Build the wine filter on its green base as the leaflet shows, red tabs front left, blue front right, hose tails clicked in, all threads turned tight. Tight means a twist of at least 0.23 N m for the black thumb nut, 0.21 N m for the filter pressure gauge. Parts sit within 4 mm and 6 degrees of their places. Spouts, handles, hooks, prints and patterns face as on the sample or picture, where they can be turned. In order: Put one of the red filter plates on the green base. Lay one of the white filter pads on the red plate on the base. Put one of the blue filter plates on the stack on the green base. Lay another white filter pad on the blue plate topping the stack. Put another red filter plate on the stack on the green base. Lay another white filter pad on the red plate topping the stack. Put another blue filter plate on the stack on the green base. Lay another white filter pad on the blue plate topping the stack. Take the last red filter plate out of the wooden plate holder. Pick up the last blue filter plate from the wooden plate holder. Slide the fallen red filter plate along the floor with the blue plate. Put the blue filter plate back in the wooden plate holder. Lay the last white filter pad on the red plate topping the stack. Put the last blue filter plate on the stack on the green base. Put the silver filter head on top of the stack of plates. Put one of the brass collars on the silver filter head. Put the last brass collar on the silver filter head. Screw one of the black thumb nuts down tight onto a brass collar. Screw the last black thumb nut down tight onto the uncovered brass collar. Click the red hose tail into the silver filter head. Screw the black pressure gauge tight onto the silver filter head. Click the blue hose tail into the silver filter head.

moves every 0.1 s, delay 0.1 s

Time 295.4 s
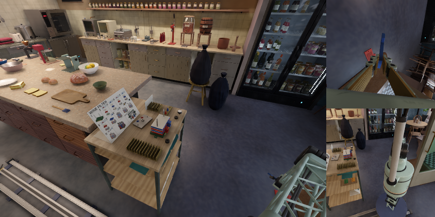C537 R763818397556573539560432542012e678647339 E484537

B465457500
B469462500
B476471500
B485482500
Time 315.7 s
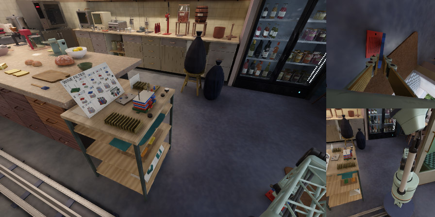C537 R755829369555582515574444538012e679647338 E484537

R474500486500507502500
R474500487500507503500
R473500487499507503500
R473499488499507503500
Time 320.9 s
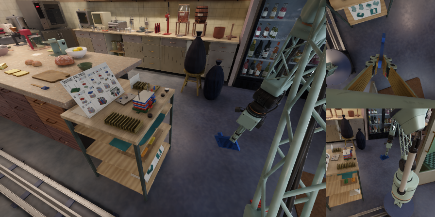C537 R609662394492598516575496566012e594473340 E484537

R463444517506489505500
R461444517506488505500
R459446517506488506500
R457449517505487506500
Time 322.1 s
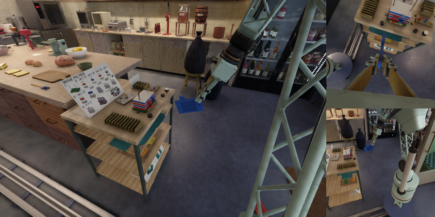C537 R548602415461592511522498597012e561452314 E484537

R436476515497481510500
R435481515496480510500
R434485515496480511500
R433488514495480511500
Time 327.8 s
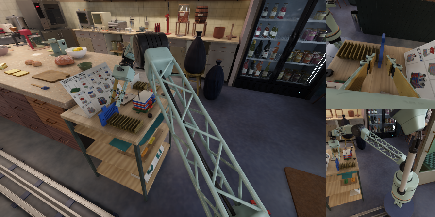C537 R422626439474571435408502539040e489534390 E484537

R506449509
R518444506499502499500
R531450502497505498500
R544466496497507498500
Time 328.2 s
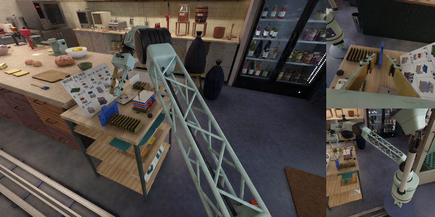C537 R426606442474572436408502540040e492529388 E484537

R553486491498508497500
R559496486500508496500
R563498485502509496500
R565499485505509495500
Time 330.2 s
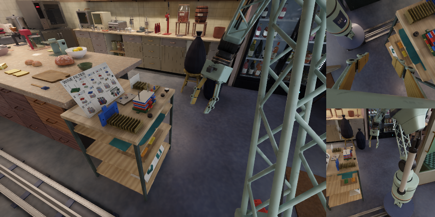C537 R557617410470594481447500585103e563463336 E484537

R550545487498505495540
R546548488497504495540
R544551488497504495530
R541554490497504496500
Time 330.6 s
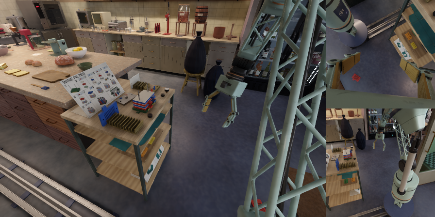C537 R578635404472594481454504588160e576470343 E484537

R540554489496504497500
R539556489496504497500
R538556490497504497500
R537556490497504497500
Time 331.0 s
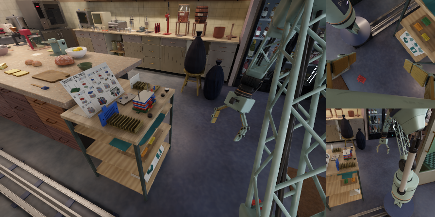C537 R595659399472593477460510591176e591484355 E484537

R538557490497504497500
R537557489498504498500
R537557490499504497500
R538557490500503497500
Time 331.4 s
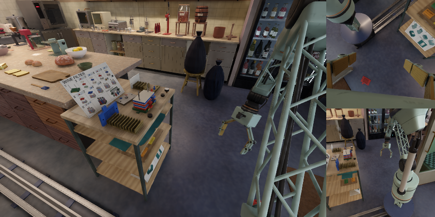C537 R611682394470592474466515593176e608501365 E484537

R538557490500503497500
R538557489500503497500
R537557489501503496500
R538557490501503496500
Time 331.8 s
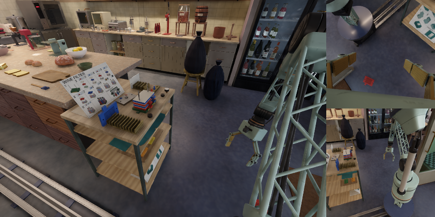C537 R627706388469591474471517594176e625521370 E484537

R538557490501503496500
R538558490502503496500
R538557489503503495500
R538557489503503495500
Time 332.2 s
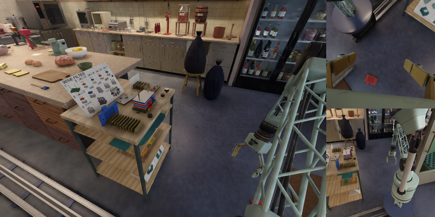C537 R643730384470592475476518595176e641542371 E484537

R537557489503503495500
R537557490503503494500
R538557490504503494500
R538558490504503494500
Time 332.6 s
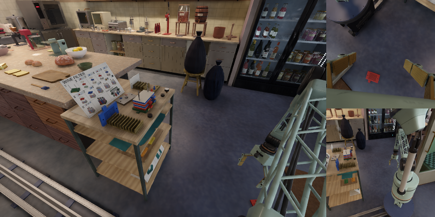C537 R658754378472594479482516597176e655563368 E484537

R538557489504502493500
R537557489504502493500
R538557490504502493500
R538558490504502492500
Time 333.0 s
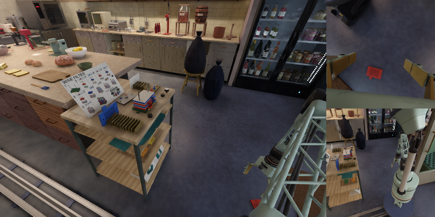C537 R674778373476596484487513598176e667585362 E484537

R538557490505502492500
R538557489505502492500
R538558489505502491500
R538557489505502490500
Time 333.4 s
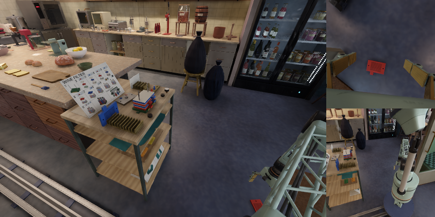C537 R690802368482598489491510599176e675608354 E484537

R538557490506502490500
R536557490506502490500
R535557490505501490500
R529556492504501491500
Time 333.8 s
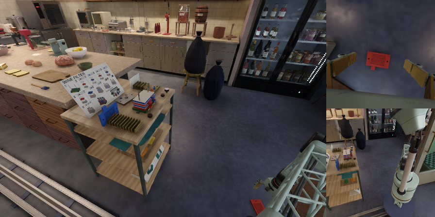C537 R706826364490599495495504600176e679632344 E484537

R520553495504501492500
R511545497
R505534499
R502519500
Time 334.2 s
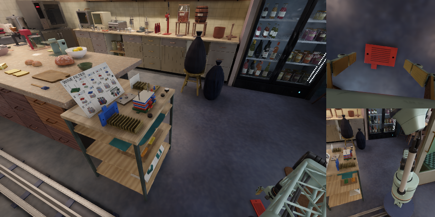C537 R715848361497600499496501600176e677656336 E484537

R500509500
hold
R500501501
hold
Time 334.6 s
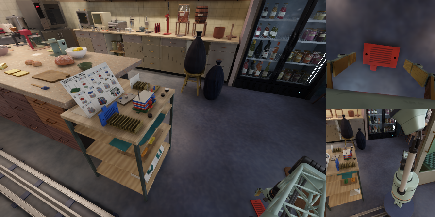C537 R716853361499600500496500600176e675661335 E484537

hold
hold
R500501501
hold
hold
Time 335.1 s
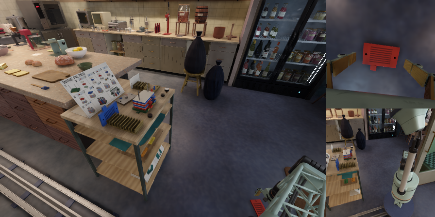C537 R716853361500600500496500600176e675661335 E484537

hold
R500509499
R500518499
R498523498
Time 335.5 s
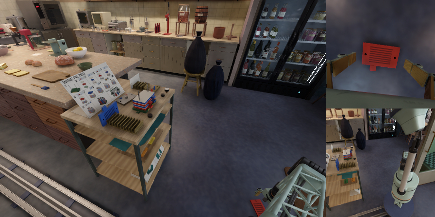C537 R716855361499600499496501600176e675662335 E484537

R500519500501500499500
R499512500
R500504500
hold
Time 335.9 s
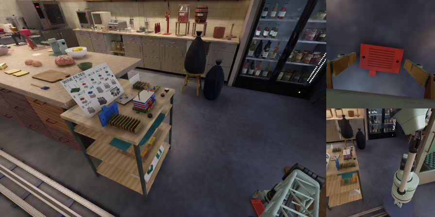C537 R715862360499600500496500600176e671672332 E484537

R500500500500500499468
hold
R500500500
hold
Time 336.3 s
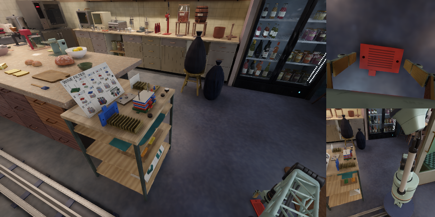C537 R715862361500600500496500600172e671672333 E484537

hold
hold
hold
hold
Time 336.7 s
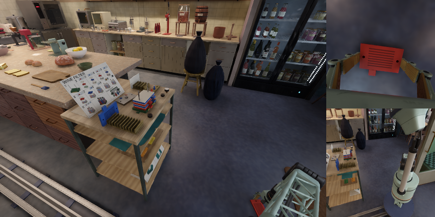C537 R715862360500600500496500600150e671671333 E484537

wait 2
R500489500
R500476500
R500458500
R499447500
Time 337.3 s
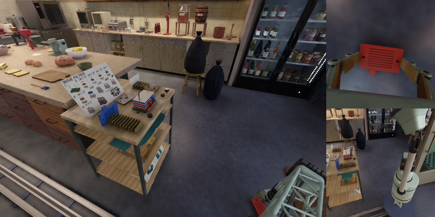C537 R715856360502600501496499600150e674665334 E484537

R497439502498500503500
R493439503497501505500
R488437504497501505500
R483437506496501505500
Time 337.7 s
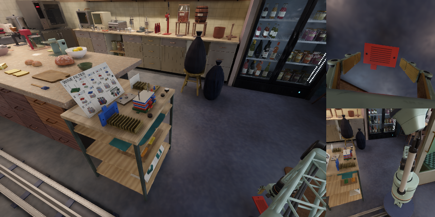C537 R713830361501600501497499600151e680637340 E484537

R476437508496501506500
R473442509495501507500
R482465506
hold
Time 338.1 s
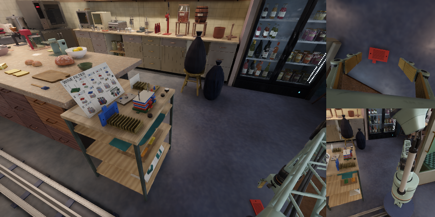C537 R704804365497600497498503600144e680609347 E484537

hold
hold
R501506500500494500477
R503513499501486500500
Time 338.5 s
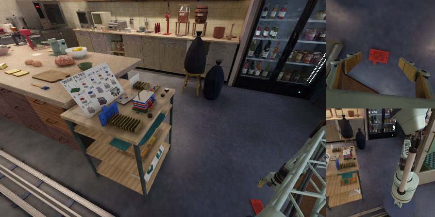C537 R703804365495600496497504600144e679607348 E484537

R505522498502477500500
R507528498503470500500
R508534498503465500500
R509534498503464499500
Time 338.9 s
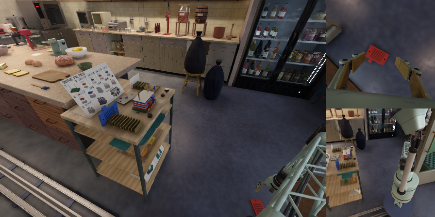C537 R705815364495600496460501592121e679616347 E484537

R509535498503463499500
R508535497503463498500
R508535497504463498500
R508534498504463498500
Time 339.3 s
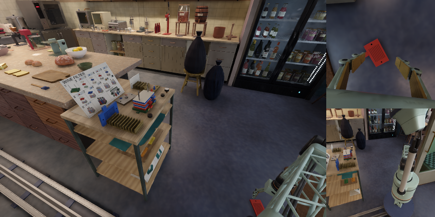C537 R709830363496600497417498556121e679633344 E484537

R508536498503465497500
R507537498503468497500
R505534499502477497500
R503527499502489497500
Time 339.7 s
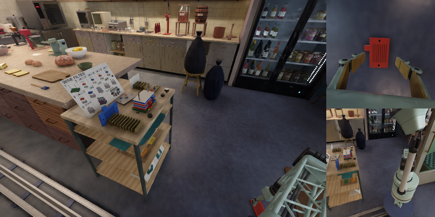C537 R712845362497600499400497508121e677650339 E484537

R501517500
R500507500501500498500
hold
hold
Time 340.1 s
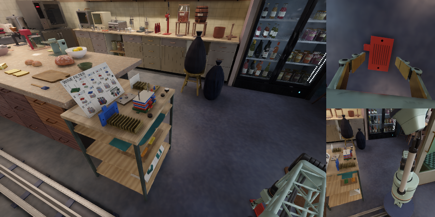C537 R713851362499600500400499502121e675658337 E484537

R501508500
R502516501
R502519501
R502516502
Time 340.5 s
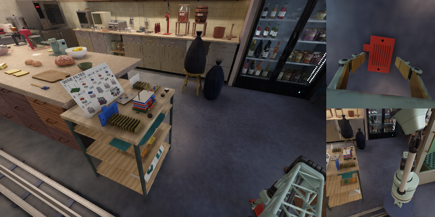C537 R713856362499600500400499503121e674662337 E484537

R501510501
hold
hold
R500500500501500499461
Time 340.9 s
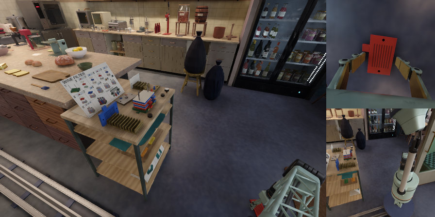C537 R713859363500600500400500503121e672668335 E484537

hold
hold
hold
hold
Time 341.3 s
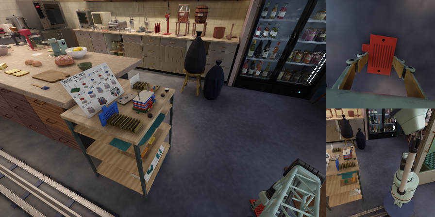C537 R713859363500600501400500503094e672667335 E484537

hold
hold
hold
R500496500
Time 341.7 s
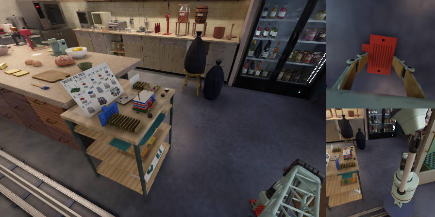C537 R713859363500600500400500503093e672667335 E484537

R500491500
R501482500
R500476500
R501469501
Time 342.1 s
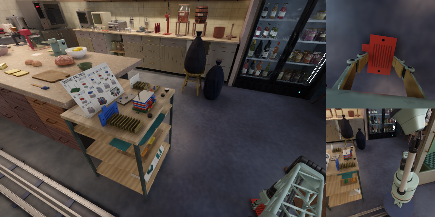C537 R713854363502600502400502503093e673662336 E484537

R500469500
R500472500
R500479500
R500488500
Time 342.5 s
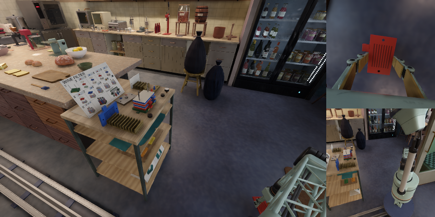C537 R713842363501600501400501503093e678648339 E484537

hold
hold
hold
R500488500
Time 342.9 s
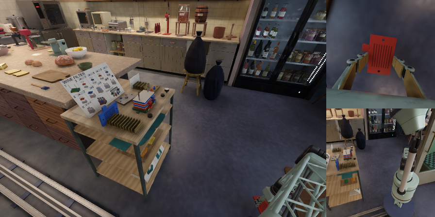C537 R713840363500600501400500503093e678645339 E484537

R500475500
R499460501499500501500
R495452501
R490446504498501503500
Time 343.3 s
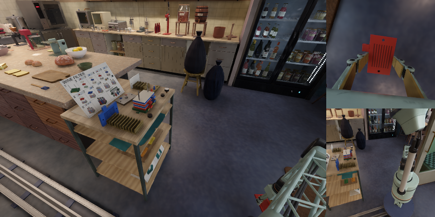C537 R713828363501600501400501503093e680635341 E484537

R484447506497501504500
R478450507496501506500
R474451509496501506500
R471453510496501506500
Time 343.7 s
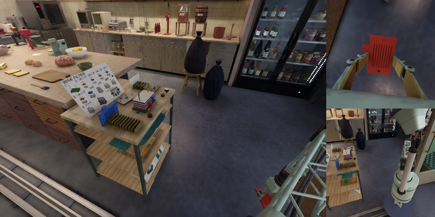C537 R705806365498600499400498505093e680611346 E484537

R470454510496502505500
R470454510496502505500
R469454510496501505500
R469454510496501505500
